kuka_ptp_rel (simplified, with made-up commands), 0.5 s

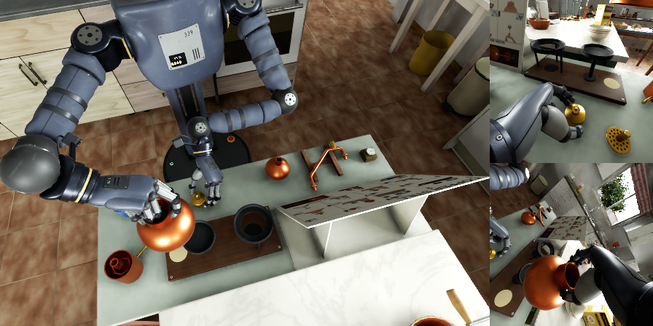R joints 72 45 -35 87 93 -86 -48, 599 -230 315, 33 8 -94, 19 97 15, 49, tips 15 15 125, 24 79 125, 7 78 125, -10 43 56, -22 42 51. L joints 48 9 -87 107 -1 -85 130, 464 -135 25, 26 -59 -77, -92 -40 0, 52, tips 15 -15 124, 24 -81 125, 6 -82 125, -10 -40 65, -21 -39 59. Torso joints 654. Camera 854 -148 834, -46 21 -86, 45 89 -2

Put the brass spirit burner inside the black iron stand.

R: PTP_REL {A1 0.03, A2 -0.05, A3 -0.02, A4 -0.16, A5 0.00, A6 -0.02, A7 -0.09}
R: GRIP(33.9)
L: PTP_REL {A1 -0.24, A2 -0.29, A3 -0.46, A4 -1.22, A5 -0.40, A6 0.92, A7 0.43}
L: GRIP(38.1)
L: SET_thumb({thumb_x -0.1, thumb_y -11.9, thumb_z -0.3})
L: SET_index({index_x -0.3, index_y 11.7, index_z 0.0})
L: SET_middle({middle_x -0.3, middle_y 11.8, middle_z -0.3})
L: SET_little({little_x -0.9, little_y 0.0, little_z 0.0})
